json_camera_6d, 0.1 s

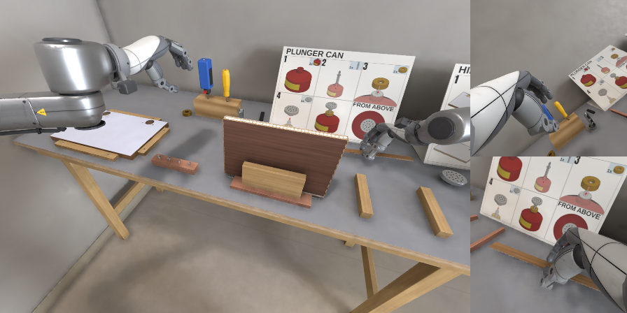R 412 -16 662, -35 63 69, 23 -66 72, 4, tips 17 35 122, 18 64 124, 7 47 74, -11 44 65. L -138 -202 520, 36 20 91, -40 92 -4, 47, tips 13 -19 134, 25 -83 135, 6 -83 135, -11 -83 131. Base. Camera 451, 0 -76 -65
{"right": {"position": [0.412, -0.016, 0.662], "rotation": [-0.907, -0.412, -0.090, 0.229, -0.660, 0.716], "gripper": 0.004, "thumb": [0.017, 0.035, 0.122], "index": [0.018, 0.064, 0.124], "middle": [0.007, 0.047, 0.074], "ring": [-0.011, 0.044, 0.065]}, "left": {"position": [-0.138, -0.202, 0.520], "rotation": [0.845, 0.349, -0.404, -0.398, 0.916, -0.041], "gripper": 0.047, "thumb": [0.013, -0.019, 0.134], "index": [0.025, -0.083, 0.135], "middle": [0.006, -0.083, 0.135], "ring": [-0.011, -0.083, 0.131]}, "base": [0.000, 0.000, 0.000]}

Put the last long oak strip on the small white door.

{"right": {"position": [0.413, -0.026, 0.653], "rotation": [-0.907, -0.412, -0.090, 0.228, -0.659, 0.716], "gripper": 0.000, "thumb": [0.017, 0.039, 0.121], "index": [0.019, 0.061, 0.123], "middle": [0.007, 0.047, 0.073], "ring": [-0.011, 0.044, 0.065]}, "left": {"position": [-0.139, -0.202, 0.520], "rotation": [0.845, 0.349, -0.404, -0.398, 0.917, -0.041], "gripper": 0.048, "thumb": [0.014, -0.019, 0.134], "index": [0.025, -0.082, 0.135], "middle": [0.006, -0.083, 0.135], "ring": [-0.011, -0.083, 0.131]}, "base": [0.000, 0.000, 0.000]}
